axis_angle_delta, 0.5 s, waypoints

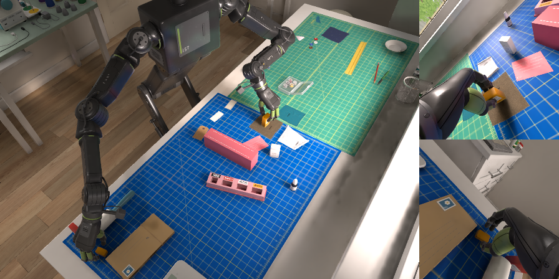R 463 -726 34, -1 1 -100, 47 -88 -1, 34, tips 15 22 125, 24 72 125, 6 71 125, -10 40 66, -21 39 59. L 422 124 53, 0 1 -100, -99 -13 -1, 16, tips 16 -30 124, 24 -61 125, 6 -61 125, -10 -43 56, -22 -41 51. Base. Camera 1050 -655 1102, -51 37 -77, 63 77 -5

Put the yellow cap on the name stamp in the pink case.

right position: -0.2 -0.1 -1.8; rotation: -0.43 -0.84 0.34 0.1; gripper: 0.5; thumb: 0.0 0.9 0.0; index: 0.0 -1.0 0.0; middle: 0.0 -1.0 0.0; little: 0.0 0.0 0.0
left position: -0.1 0.0 -0.8; rotation: -0.04 0.96 0.26 0.1; gripper: 0.1; thumb: 0.2 -1.9 -0.6; index: -0.2 1.1 -0.4; middle: -0.1 0.9 -0.4; ring: 0.0 0.1 0.0; little: 0.1 0.1 0.1
base: 0.0 0.0 0.0
